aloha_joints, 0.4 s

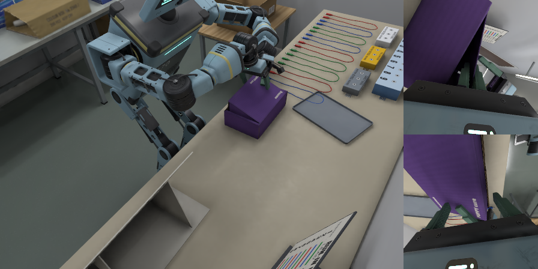R joints 124 7 -80 89 85 -85 -8, 506 87 111, 12 25 -96, -99 0 -13, 98. L joints 87 59 -67 119 111 -13 -115, 528 101 104, 43 -89 -15, 32 -1 95, 8. Torso joints 313. Base. Camera 1016 -846 913, -46 52 -72, 79 61 -7
[1.516, 1.033, -1.162, 2.074, 1.942, -0.228, -2.011, 0.08, 2.160, 0.114, -1.391, 1.558, 1.486, -1.487, -0.147, 0.89, 0.313, 0.000, 0.000, 0.000]

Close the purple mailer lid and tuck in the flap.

[1.508, 1.032, -1.161, 2.077, 1.948, -0.228, -2.013, 0.04, 2.157, 0.109, -1.387, 1.546, 1.504, -1.496, -0.156, 0.89, 0.313, 0.000, 0.000, 0.000]
